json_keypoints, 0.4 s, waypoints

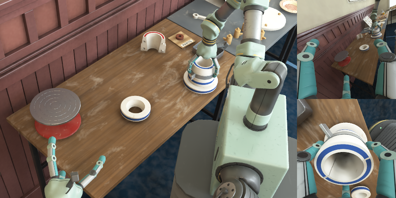R 185 -583 88, 0 -1 -100, -2 100 -1, 112, tips 0 -68 147, 54 28 147, -55 29 147. L 496 199 346, 15 -99 -7, -98 -16 10, 142, tips 0 82 147, 71 -41 147, -71 -41 147. Base. Camera 212 762 1231, 11 -69 -72, -97 -22 6
{"right": {"points": [185.1, -582.3, 207.7, 186.4, -649.1, 88.1, 184.1, -517.0, 87.3], "thumb": [0.0, -68.5, 147.1], "index": [54.4, 28.4, 146.6], "middle": [-55.3, 28.8, 147.0]}, "left": {"points": [478.2, 317.0, 354.4, 416.4, 186.1, 354.5, 575.6, 211.3, 337.8], "thumb": [0.0, 82.0, 146.6], "index": [71.1, -41.0, 146.5], "middle": [-71.1, -41.0, 146.5]}, "base": [0.0, 0.0, 0.000]}

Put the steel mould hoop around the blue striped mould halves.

{"right": {"points": [184.8, -583.8, 203.8, 185.7, -652.5, 83.8, 183.4, -515.1, 83.8], "thumb": [0.0, -71.8, 147.1], "index": [57.5, 29.7, 146.7], "middle": [-58.4, 30.2, 147.0]}, "left": {"points": [478.5, 315.4, 354.8, 416.7, 184.4, 354.7, 575.9, 209.6, 338.2]}, "base": [0.1, 0.0, 0.000]}
